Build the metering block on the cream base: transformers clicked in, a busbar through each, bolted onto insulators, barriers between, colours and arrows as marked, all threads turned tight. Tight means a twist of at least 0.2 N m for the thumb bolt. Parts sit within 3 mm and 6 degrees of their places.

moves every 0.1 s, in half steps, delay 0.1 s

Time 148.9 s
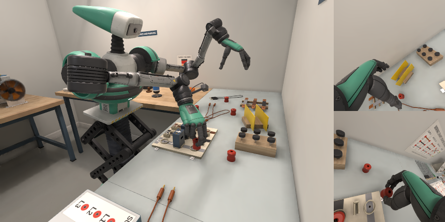C521 R528582399500600500536500407023t515528624i524565625m506566625r489543556l478541551e456514368 L583530476500600501412500547096t515512623i521394624m504394625r487393622l472396602e538540543

R497530530e526512518
R499522507
R499508501t501510497i499494498m501495498
hold
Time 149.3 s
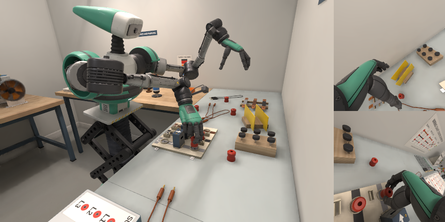C521 R527587408500600500530500404023t515528624i524565625m506566625r489543556l478541551e463516373 L583530476500600501412500547096t515512623i521394624m504394625r487393622l472396602e538540543

hold
R500508500501500499500m500496499
R500518500504500498500
R500522500
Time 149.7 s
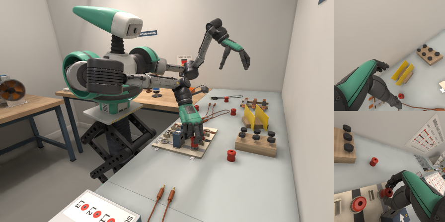C521 R527587408500600501530501405023t515527624i524564625m507566625r489543556l478541551e463516373 L583530476500600501412500547096t515512623i521394624m504394625r487393622l472396602e538540543

R500516500
R499508501
hold
R499502501
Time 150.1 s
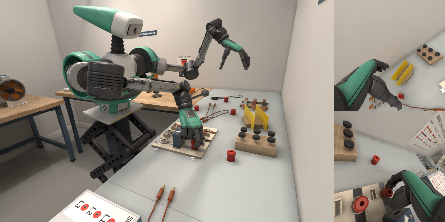C521 R528590408500600502530502405023t514527624i524565625m507566625r489543556l478541551e463518373 L583530476500600501412500547096t515512623i521394624m504394625r487393622l472396602e538540543

hold
Rt501509498i499496499
Rt500503500i500499500m500499500
Rt500499500i500501500m500501500
Rt500499500i500501500m500501500
Rt500498500i500502500m500502500
Rt500497500i500502500m500502500
Rt500494500i500506500m500506500r500499501l500499501
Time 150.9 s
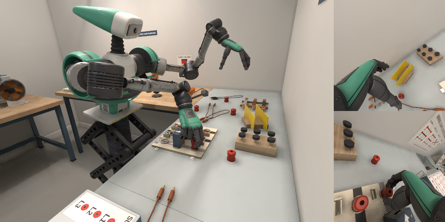C521 R527591408500600502530502405027t514526624i524567625m507568625r489543556l478541551e463518373 L583530476500600501412500547096t515512623i521394624m504394625r487393622l472396602e538540543

Rt501495500i500506500r500499502
Rr500500505l500499504
Rr500499504l501499504
R501496499r500499507l501499506
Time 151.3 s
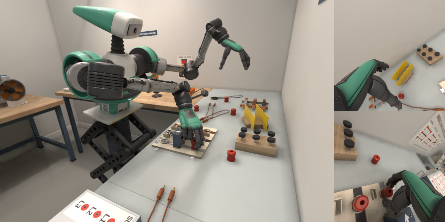C521 R527591408500600502530502405038t515520624i524573625m507574625r490542558l478540552e463519373 L583530476500600501412500547096t515512623i521394624m504394625r487393622l472396602e538540543

R501476499
R505456497500496500500r500499505l501499504
R519452490500490500500r500500502l501500502
R538462478499482501500e494474500
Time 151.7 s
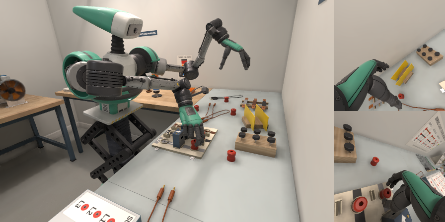C521 R528587408500600502531502405039t515520624i524574625m507574625r490540565l478539558e462517372 L583530476500600501412500547096t515512623i521394624m504394625r487393622l472396602e538540543

R569482462497468500500e497484500
R594498450497456500500e501498501
R603512445499450501500e504512501
R599510446499452499500e507512504
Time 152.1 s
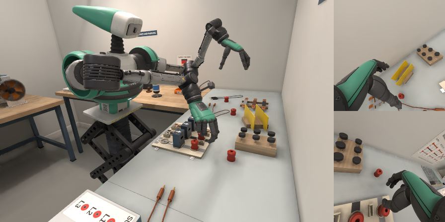C521 R540582401499600501550501413039t515520624i524574625m507574625r490541566l479539559e462514373 L583530476500600501412500547096t515512623i521394624m504394625r487393622l472396602e538540543

R578510457499460499500e510514507
R555506472499472499500e506510505
R530502484500484497500
hold
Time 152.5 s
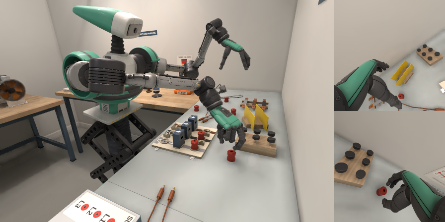C521 R557584392499600500572501430039t515520624i524574625m507574625r490541566l479539559e464516374 L583530475500600501412500547096t515512623i521394624m504394625r487393622l472396602e538540543

hold
hold
R499516501
R499534501
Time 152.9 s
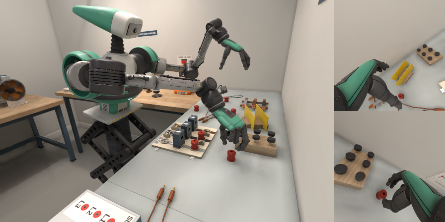C521 R559584391500600500574500432039t515520624i524574625m507574625r490541566l479539559e464517374 L583530476500600501412500547096t515512623i521394624m504394625r487393622l472396602e538540543

R499544501
R499538501
R499522501500500497500
hold
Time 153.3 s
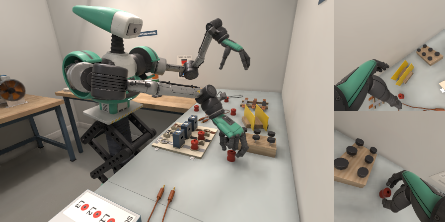C521 R558592391500600500573500432039t515520624i524574625m507574625r490541566l479539559e465520374 L583530476500600501412500547096t515512623i521394624m504394625r487393622l472396602e538540543

hold
hold
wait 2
R500498497
hold
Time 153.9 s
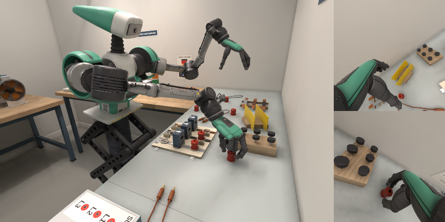C521 R558593391501600500573499432039t515520624i524574625m507574625r490541566l479539559e464521374 L583530476500600501412500547096t515512623i521394624m504394625r487393622l472396602e538540543

hold
hold
Rt500505500i500495500m499494500
Rt500510500i500489500m499488500
Rt500511500i500489500
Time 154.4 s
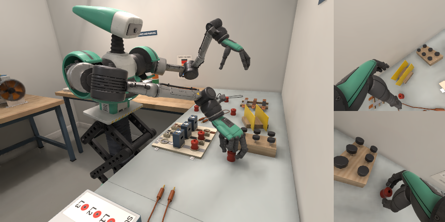C521 R558592391501600500573499432034t515522624i524571625m506571626r490541566l479539559e464521374 L583530476500600501412500547096t515512623i521394624m504394625r487393622l472396602e538540543

Rt500502500i500499500m500499499
Rt501508498i499498499m500498498r500500498l500500499
Rt501514496i499495498m500495497r500500497l500500497
R500490503t501516495i499492497m500492497l501500497
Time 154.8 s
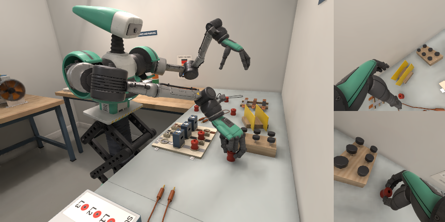C521 R558592391501600500573499432024t515528624i524567625m506566625r490541565l479539559e464521374 L583530476500600501412500547096t515512623i521394624m504394625r487393622l472396602e538540543

R497470506500498500500t501515496i499491498m500491497r500500497
R493460523500486500500r500500497l501501498e496476496
R487468550501470501500l500500498e488474492
R480480576500456503500r500500497l500500498
